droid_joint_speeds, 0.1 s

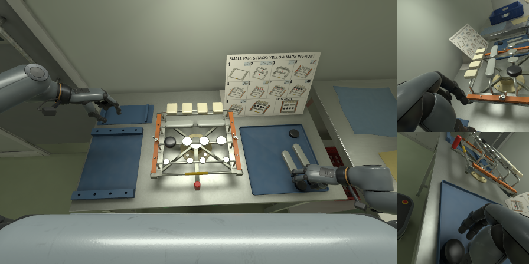R joints 8 91 -79 92 3 30 32, 293 -430 35, 0 0 -100, 45 89 0, 54, tips 16 12 124, 27 82 125, 6 82 125, -13 40 66. L joints 17 85 -32 104 123 -48 -45, 493 322 231, -12 -23 -97, -64 76 -11, 24, tips 17 -18 124, 26 -74 125, 6 -44 75, -13 -40 66. Torso joints 869. Base. Head 0 60. Camera 117 0 753, 50 0 -87, 0 -100 0

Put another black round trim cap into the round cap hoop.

[-0.01, -0.20, -0.02, -0.21, 0.00, 0.01, -0.05, 0.44, 0.000, 0.000, 0.000, 0.000, 0.000, 0.000, 0.000, 0.000, 0.000, 0.000, 0.000, 0.000, 0.00, 0.00, 0.00, 0.00, 0.00, 0.00, 0.00, 0.75, 0.000, 0.000, 0.000, 0.000, 0.000, 0.000, 0.000, 0.000, 0.000, 0.000, 0.000, 0.000, 0.000, 0.000, 0.000, 0.00, 0.00, 0.00]
